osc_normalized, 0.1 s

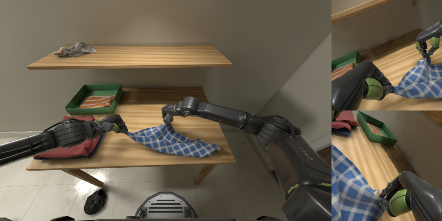R 507 -5 102, 1 8 -100, 77 64 6, 0, tips 16 32 124, 24 45 124, 4 47 126, -12 47 122, -28 49 109. L 402 194 160, 11 -34 -93, -99 0 -11, 0, tips 15 -41 125, 17 -51 126, 4 -46 125, -13 -47 122, -27 -49 110. Base. Head 0 46. Camera 103 1 605, 70 0 -72, 0 -100 0

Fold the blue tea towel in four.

[-0.022, -0.043, 0.057, 0.020, 0.010, -0.043, 1.00, 0.000, 0.000, 0.000, 0.000, 0.000, 0.000, 0.000, 0.000, 0.000, 0.000, 0.000, 0.000, 0.000, 0.000, 0.000, 0.027, -0.013, 0.044, 0.010, 0.015, 0.000, 1.00, 0.000, 0.000, 0.000, 0.000, 0.000, 0.000, 0.000, 0.000, 0.000, 0.000, 0.000, 0.000, 0.000, 0.000, 0.000, 0.000, 0.000, 0.000, 0.000, 0.000]
